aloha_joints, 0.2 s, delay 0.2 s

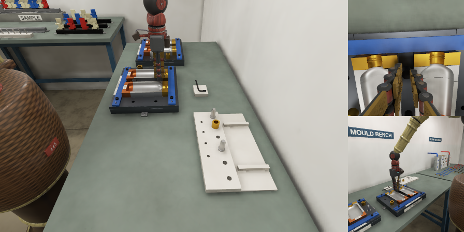R joints -38 28 30 85 0 37 32, 499 373 79, -1 -1 -100, 11 -99 0, 15. Torso joints 320. Camera 628 -334 481, -7 74 -67, 100 9 -1
[-0.669, 0.494, 0.529, 1.488, 0.008, 0.639, 0.550, 0.11, 0.320]

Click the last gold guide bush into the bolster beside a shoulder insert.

[-0.668, 0.485, 0.532, 1.495, 0.010, 0.632, 0.548, 0.12, 0.321]
